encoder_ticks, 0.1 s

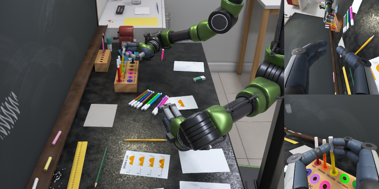R joints 23 11 58 87 -100 -31, 597 -190 147, 79 61 11, 60 -79 12, 3, tips 0 -11 130, 12 10 130, -12 10 130. L joints 49 -12 106 40 -109 -100, 376 262 157, 46 -87 -15, -13 10 -99, 22, tips 0 20 146, 12 -19 147, -12 -18 146. Torso joints 657. Base. Camera 326 1044 734, 13 -83 -54, -99 -14 -2
2308,2174,2708,3034,913,1700,3,0,-11,130,12,10,130,-12,10,130,2602,1914,3251,2498,806,907,22,0,20,146,12,-19,147,-12,-18,146,657,0,0,2048

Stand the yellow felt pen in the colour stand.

2304,2174,2732,3023,921,1759,0,0,-8,128,12,8,130,-12,8,129,2602,1914,3251,2498,806,907,22,0,19,146,12,-19,147,-12,-19,146,657,0,0,2048
